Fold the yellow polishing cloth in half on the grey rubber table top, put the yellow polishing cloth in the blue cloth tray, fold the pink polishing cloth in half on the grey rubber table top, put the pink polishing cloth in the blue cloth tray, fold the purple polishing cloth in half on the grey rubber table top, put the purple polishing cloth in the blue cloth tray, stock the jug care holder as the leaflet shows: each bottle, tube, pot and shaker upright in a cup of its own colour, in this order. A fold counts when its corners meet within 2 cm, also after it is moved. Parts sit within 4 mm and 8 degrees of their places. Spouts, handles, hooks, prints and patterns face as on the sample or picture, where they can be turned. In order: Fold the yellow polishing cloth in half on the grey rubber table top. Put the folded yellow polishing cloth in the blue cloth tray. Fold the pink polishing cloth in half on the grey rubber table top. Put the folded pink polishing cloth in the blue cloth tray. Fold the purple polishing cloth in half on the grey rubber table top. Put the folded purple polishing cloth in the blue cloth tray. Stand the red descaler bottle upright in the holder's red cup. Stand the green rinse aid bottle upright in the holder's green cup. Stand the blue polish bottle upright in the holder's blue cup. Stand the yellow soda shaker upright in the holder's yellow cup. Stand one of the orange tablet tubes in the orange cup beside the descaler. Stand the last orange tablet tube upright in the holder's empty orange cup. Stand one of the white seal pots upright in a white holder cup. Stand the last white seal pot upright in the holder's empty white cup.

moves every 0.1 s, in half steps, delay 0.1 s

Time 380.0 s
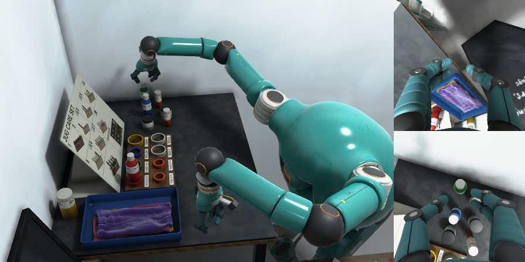C538 R443736650480588544591500542042t500470646i512529646m488529646e528699635 L507735448500600500445500417025t500521645i512480646m488479646e569687407

R498502513
hold
hold
hold
R499506501
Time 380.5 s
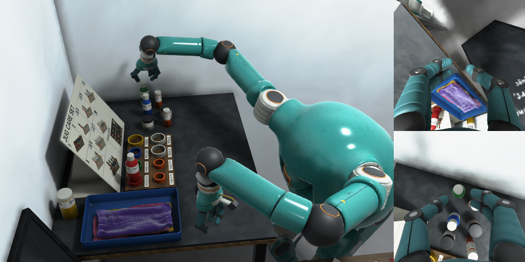C538 R443736652480587544591500542042t500470646i512529646m488529646e528699635 L507735448500600500445500417025t500521645i512480646m488479646e569687407

R497512506
R496518510
R494522511
R493524513
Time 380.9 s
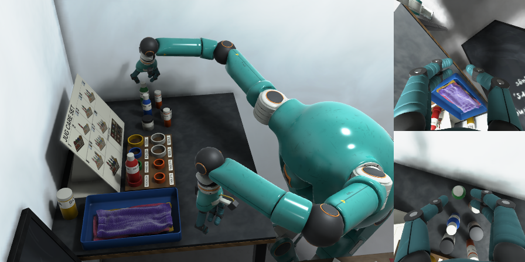C538 R442740654480587544591500542042t500470646i512529646m488529646e528699635 L507735448500600500445500417025t500521645i512480646m488479646e569687407

R493522513
R494522511
R494522511e497506500
R493520510e497508500
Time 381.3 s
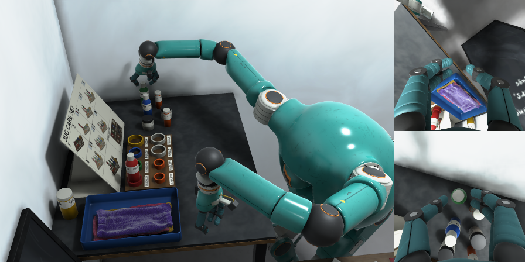C538 R441745657480587544591499542042t500470646i512529646m488529646e527700635 L507735448500600500445500417025t500521645i512480646m488479646e569687407

R494514506
R497508503
hold
hold
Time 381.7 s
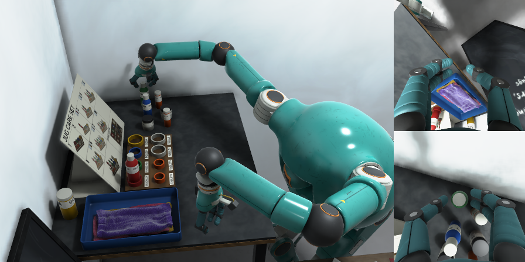C538 R440747657480587544591500542042t500470646i512529646m488529646e526701635 L507735448500600500445500417025t500521645i512480646m488479646e569687407

hold
Rt500505500i500495500m500496500
hold
Rt500505500m500496500
Rt500505500i500495500m500496500
Rt500505500i500495500m500496500
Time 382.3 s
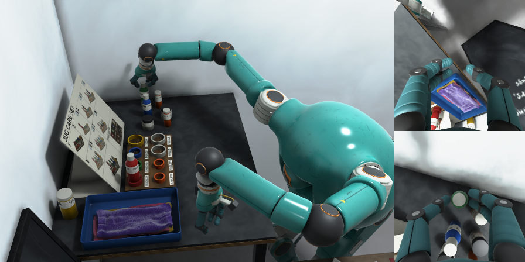C538 R440747657480587544591500542033t500475646i512524646m488525646e526701635 L507735448500600500445500417025t500521645i512480646m488479646e569687407

Rt500505500i500495500m500496500
Rt500505500i500495500m500496500
Rt500505500i500495500m500496500
Rt500505500i500495500m500496500
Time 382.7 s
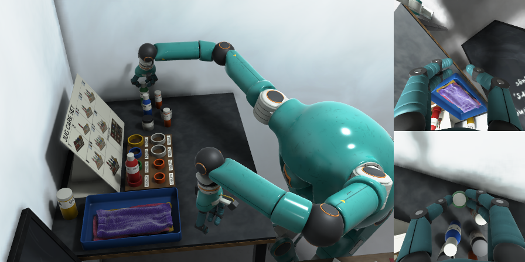C538 R440747657480587544591500542022t500481646i512518646m488521646e526701635 L507735448500600500445500417025t500521645i512480646m488479646e569687407

Rt500505500i500495500m500496500
Rt500499500i500501500m500496500
Rt500503499i500498499m500499500
Rt500509496i500494497m500496498
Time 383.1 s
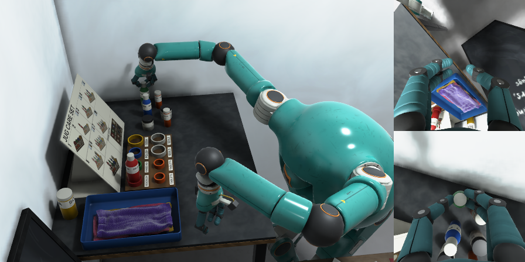C538 R440746657480587544591500542019t500482646i512517647m488518647e526701635 L507735448500600500445500417025t500521645i512480646m488479646e569687407

Rt500514495i500491497m500494498
Rt500510496i500493498m500494498
Ri500493498
Ri500492498m500493498
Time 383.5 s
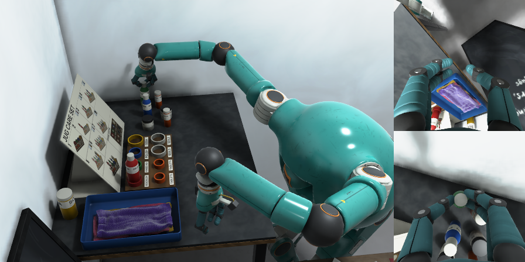C538 R440747657480587544591500542016t500484645i512516646m488518646e526701635 L507735448500600500445500417025t500521645i512480646m488479646e569687407

hold
hold
Rt500510496i500492497
hold
Rm500492497
hold
Ri500491497
Rt500511496
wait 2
R500490500t500512495m500491497
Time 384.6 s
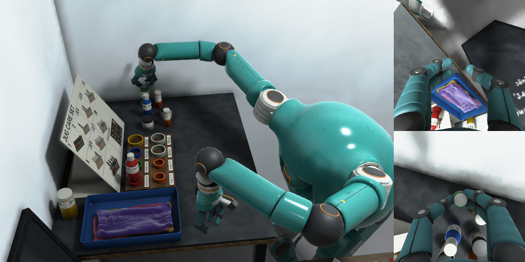C538 R440747657480587544591500542016t500484645i512516646m488518646e526701635 L507735448500600500445500417025t500521645i512480646m488479646e569687407

R500482500
R497472497i500490497
R494466491
R488462484
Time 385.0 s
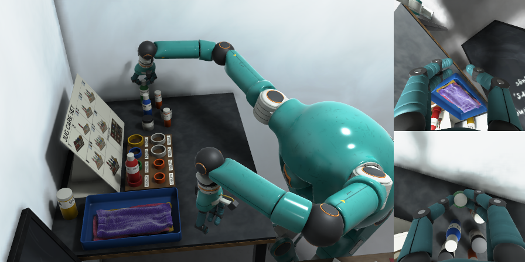C538 R440743657480587544591500542016t500484645i512516646m488518646e526700635 L507735448500600500445500417025t500521645i512480646m488479646e569687407

R478460477
R465464464
R457468453
R461476443
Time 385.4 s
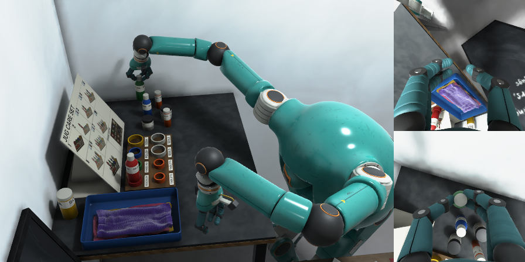C538 R435735652480588544591500542016t500484645i512515647m488518646e520699630 L507735448500600500445500417025t500521645i512480646m488479646e569687407

R473486434
R483492428
R490494426
R499496424
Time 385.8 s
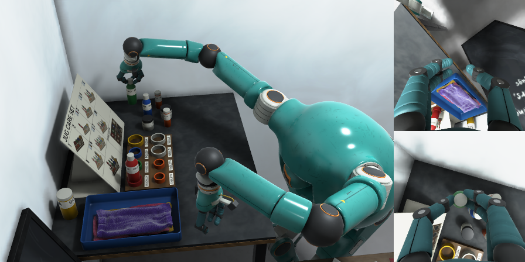C538 R429731638480587544591500542015t500484645i512515647m488518646e512697624 L507735448500600500445500417025t500521645i512480646m488479646e569687407

R507498427
R511498428
R513498427
R514498425
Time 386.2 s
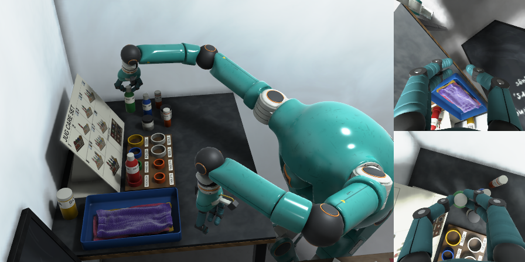C538 R430731622480587545591500542015t500484645i512515647m488518646e510697621 L507735448500600500445500417025t500521645i512480646m488479646e569687407

R513500427
R513500427
R513500427e482490476
R513500427e483488474
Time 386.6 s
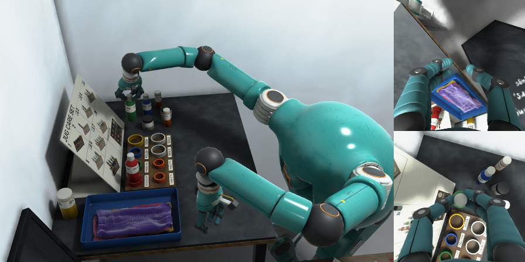C538 R433731603480587545591500542015t500484645i512515647m488518646e506695616 L507735448500600500445500417025t500521645i512480646m488479646e569687407

R511500428e482490473
R511502428
R510502427
R510504427
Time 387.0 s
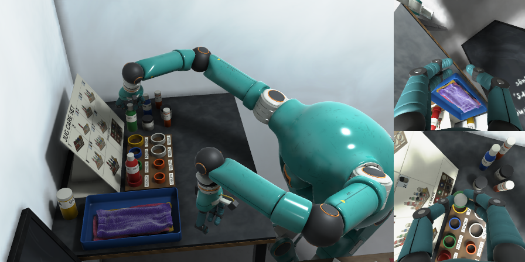C538 R435731590480587545591500542015t500484645i512515647m488518646e503694612 L507735448500600500445500417025t500521645i512480646m488479646e569687407

R510504427
R510504427
R510504427
R508508428
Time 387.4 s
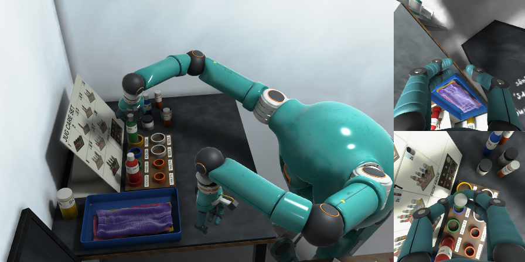C538 R437732573480587545591500542015t500484645i512515647m488518646e497693603 L507735448500600500445500417025t500521645i512480646m488479646e569687407

R507510429e482488453
R507510435e489482457
R507510444e492482460
R504512455e495484466
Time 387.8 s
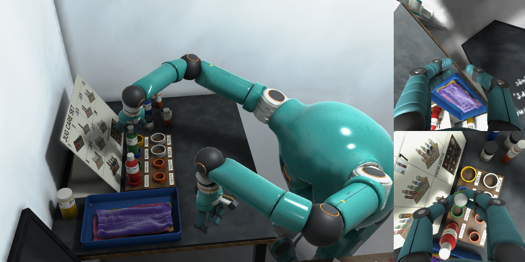C538 R439734558480587545591500542015t500484645i512515647m488518646e493691593 L507735448500600500445500417025t500521645i512480646m488479646e569687407

R503508463
R503506472
R503506480
R500502492
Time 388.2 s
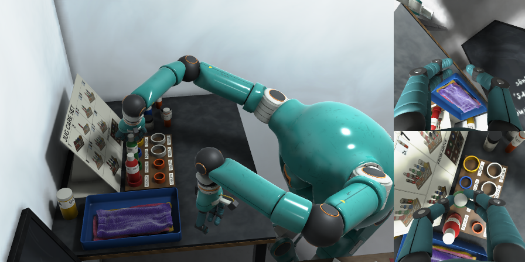C538 R440736549480587545591500542015t500484645i512515647m488518646e492689586 L507735448500600500445500417025t500521645i512480646m488479646e569687407

R500500497
hold
hold
hold
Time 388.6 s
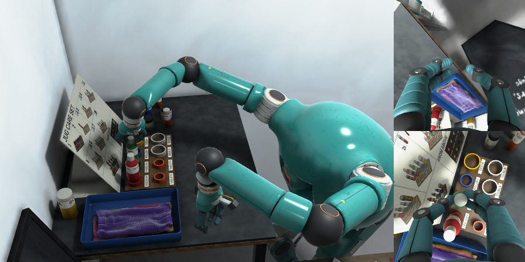C538 R440736548480587545591500542015t500484645i512515647m488518646e492689585 L507735448500600500445500417025t500521645i512480646m488479646e569687407

R499500501499500496500
R497502500
R499504499499500496500
R499504499499500496500
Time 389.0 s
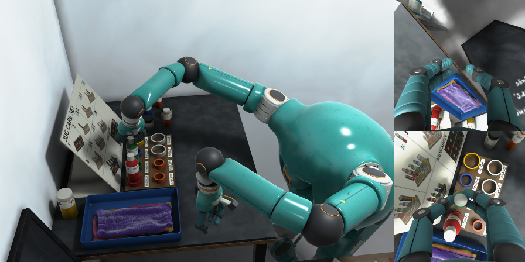C538 R440737548481588544591498542015t500484645i512515647m488518646e491690585 L507735448500600500445500417025t500521645i512480646m488479646e569687407

R500506500
R501506499
R500506500
R500506500
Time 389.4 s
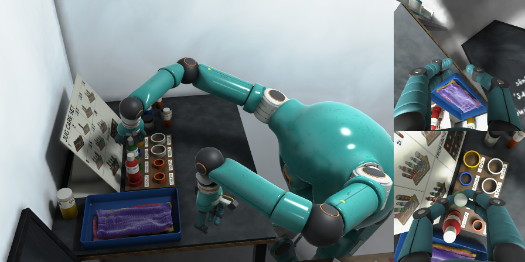C538 R440738548483588544591497542015t500484645i512515647m488518646e491690585 L507735448500600500445500417025t500521645i512480646m488479646e569687407

R500506500
R500506500
R500506500
R500508500
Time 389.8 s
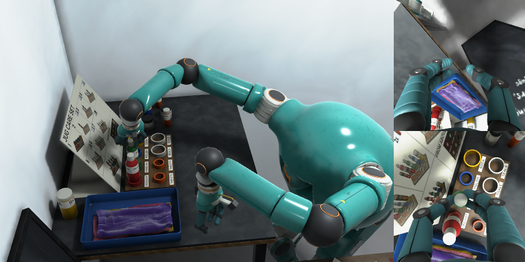C538 R440739548483588544591497542015t500484645i512515647m488518646e491691585 L507735448500600500445500417025t500521645i512480646m488479646e569687407

R500508500
R500508500
R500508500
R500506500
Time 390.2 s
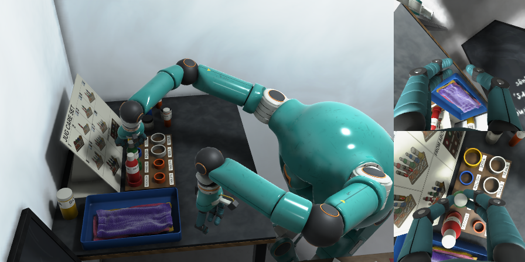C538 R439741548483588544591497542015t500484645i512515647m488518646e491691585 L507735448500600500445500417025t500521645i512480646m488479646e569687407

R500504500
R501504499
hold
R500502500
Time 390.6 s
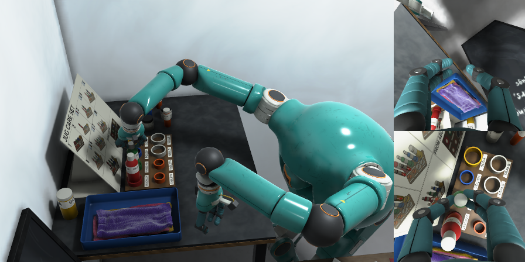C538 R440742548483588544591497542015t500484645i512515647m488518646e491692585 L507735448500600500445500417025t500521645i512480646m488479646e569687407

R500502500
R500504500
hold
R500500500
hold
R500500500
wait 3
Rt500508497i500493497m500493497
Rt500502499i500498499m500498499
Rt500499500i500501500m500501500
Rt500498500i500502500m500502500
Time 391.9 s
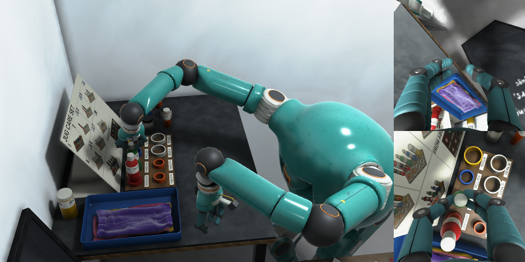C538 R440743548483588544591497542017t500483645i512516647m488518646e491692585 L507735448500600500445500417025t500521645i512480646m488479646e569687407

Rt500497500i500503500m500504500
Rt500495500i500505500m500505500
Rt500488500i500513500m500512500
Ri500511500m500508500
Rm500505500
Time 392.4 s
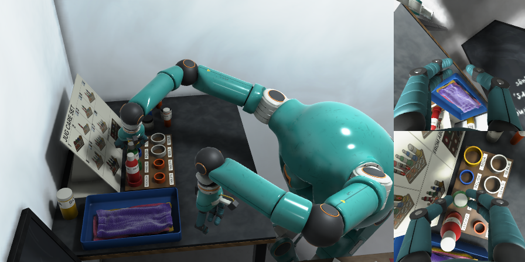C538 R440743548483588544591497542029t500477645i512522647m488524646e491692585 L507735448500600500445500417025t500521645i512480646m488479646e569687407

Ri500503500
hold
hold
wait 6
R501486496
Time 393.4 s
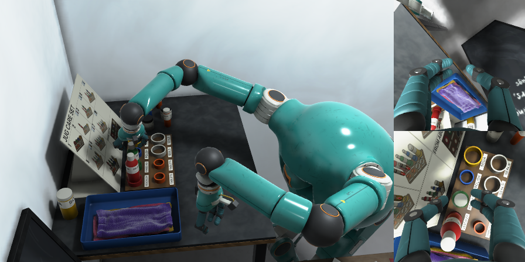C538 R440743548483588544591497542042t500470645i512529647m488529646e491692585 L507735448500600500445500417025t500521645i512480646m488479646e569687407

R503472492
R504462493e506478492
R506458503500496500500e511470500
R512460536499490501500e520478541
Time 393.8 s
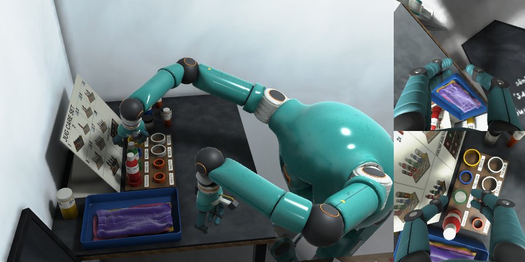C538 R440735547482588543590497543042t500470645i512529647m488529646e492688584 L507735448500600500445500417025t500521645i512480646m488479646e569687407

R520468570496486501500e530492580
R520480587496486501500e538500594
R515492591496484501500e539514593
R513498588497484500500e541520586
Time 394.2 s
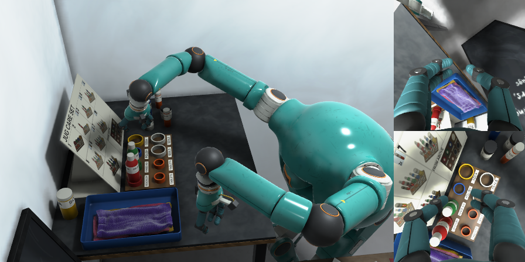C538 R444731564477589538585500553042t500470645i512529647m488529646e500688603 L507735448500600500445500417025t500521645i512480646m488479646e569687407

R510502588499486499500
R510504588499486499500
R508504589499484499500
R507506588499484499500
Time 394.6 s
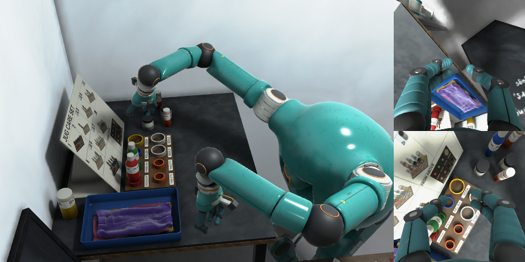C538 R446731581474590534579500561042t500470645i512529647m488529646e507692616 L507735448500600500445500417025t500521645i512480646m488479646e569687407

R504508588499486499500
R504508588499486499500
R506508589497486497500
R503510586499488499500
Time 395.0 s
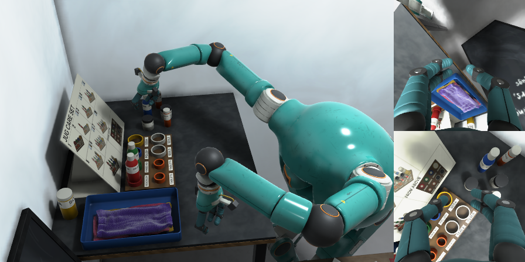C538 R447733600471591530572500570042t500470645i512529647m488529646e518698629 L507735448500600500445500417025t500521645i512480646m488479646e569687407

R503512586500490500500
R503514586499490499500
R501516582499492499500e536522523
R500516572500492500500e528520517
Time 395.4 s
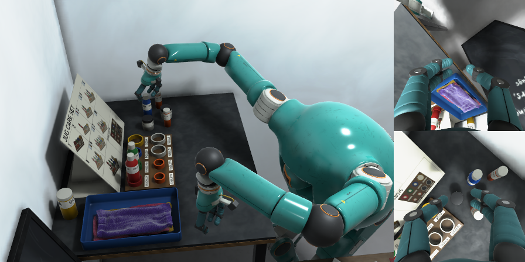C538 R448736620470592526566500575042t500470645i512529647m488529646e528702636 L507735448500600500445500417025t500521645i512480646m488479646e569687407

R500514561500494500500e524512513
R501512547500496500500e517506509
R501508530e511504506
R500504514e506504503
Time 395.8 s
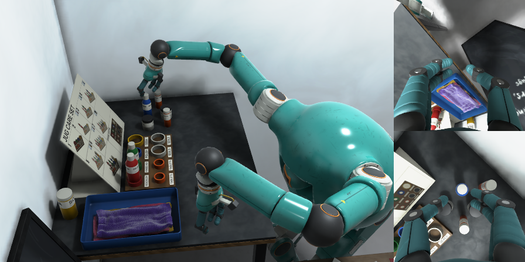C538 R448739631470592524563500578042t500470645i512529647m488529646e534706639 L507735448500600500445500417025t500521645i512480646m488479646e569687407

hold
R500500500
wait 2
R499506501
R494514503
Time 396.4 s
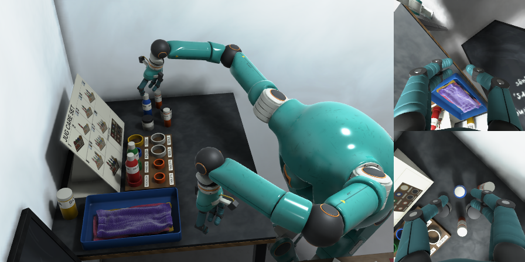C538 R448739633469592524563500578042t500470645i512529647m488529646e534706640 L507735448500600500445500417025t500521645i512480646m488479646e569687407

R493520504501498499500
R493522504
R493522507
R491520506
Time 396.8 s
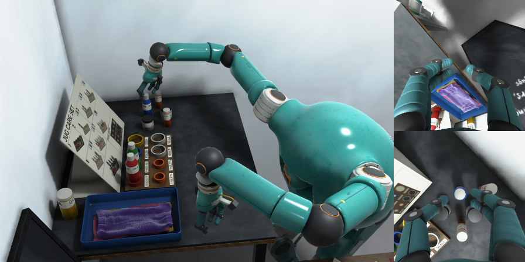C538 R447743633470592525562499579042t500470645i512529647m488529646e534706640 L507735448500600500445500417025t500521645i512480646m488479646e569687407

R493520504
R494516503
R497508503
hold
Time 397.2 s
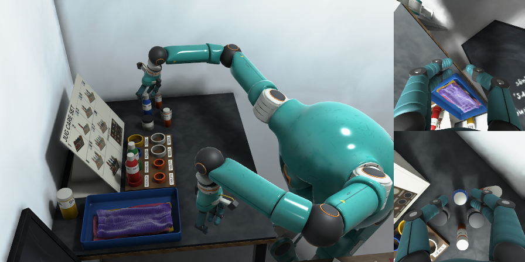C538 R445747634470592525562499579042t500470645i512529647m488529646e534706639 L507735448500600500445500417025t500521645i512480646m488479646e569687407

hold
Rt500504500i500495500m500497501
Rt500505500m500496501
Ri500495500m500496500
Rt500505500i500495500m500495500
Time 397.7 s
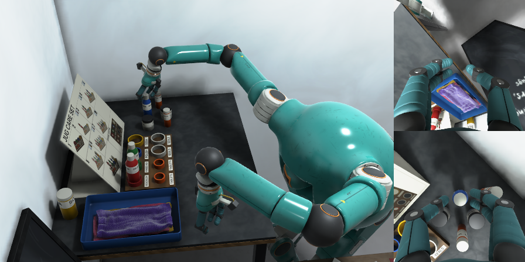C538 R445747635470592525562499579037t500473645i512526647m488527647e534706640 L507735448500600500445500417025t500521645i512480646m488479646e569687407

Rt500504500i500495500m500494500
Rt500504500i500495500
Rt500504500i500495500m500495500
Rt500504500i500495500m500494500
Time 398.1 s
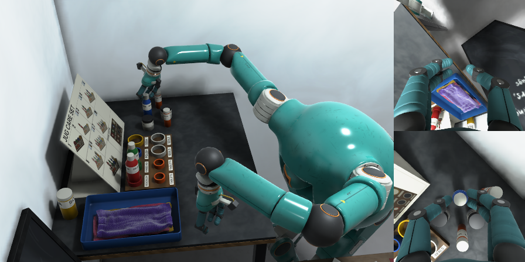C538 R445747635470592525562499579026t500478645i512520647m488521647e534706640 L507735448500600500445500417025t500521645i512480646m488479646e569687407

Rt500504500i500495500m500494500
Rt500504500i500495500m500494500
Rt500499500i500494500m500497500
Rt500503499i500497499m500497499
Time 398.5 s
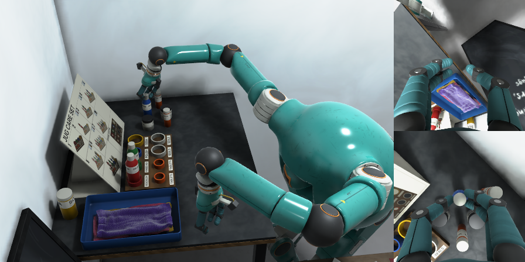C538 R445747635470592525562499579018t500481646i512516647m488516647e534706640 L507735448500600500445500417025t500521645i512480646m488479646e569687407

Rt500508497i500495497m500494497
Rt500514495i500493496m500491496
Ri500492496
Rt500513495i500491497m500491497
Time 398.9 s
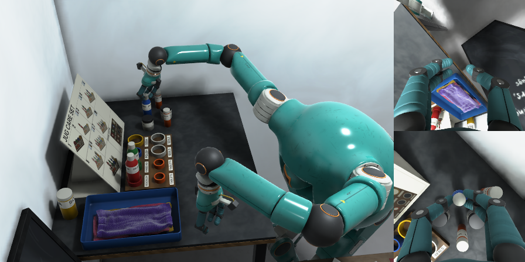C538 R445748635470592525562499579016t500482645i512515646m488515646e534706640 L507735448500600500445500417025t500521645i512480646m488479646e569687407

hold
hold
hold
hold
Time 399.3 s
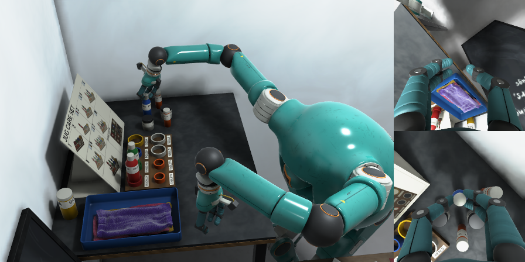C538 R445747635470592525562499579015t500483645i512515646m488515646e534706640 L507735448500600500445500417025t500521645i512480646m488479646e569687407

hold
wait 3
R500490500
R499478499
R496464496499500501500
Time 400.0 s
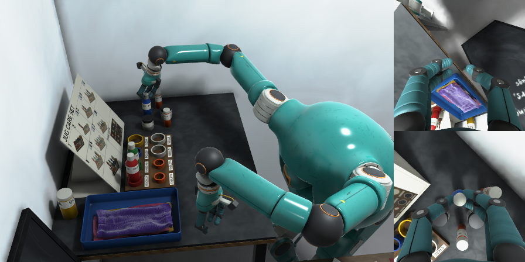C538 R445745635470592525562499579015t500483645i512515646m488515647e534705639 L507735448500600500445500417025t500521645i512480646m488479646e569687407

R496454493
R490444479e473492487
R485442464e465488481
R481454452e462484478
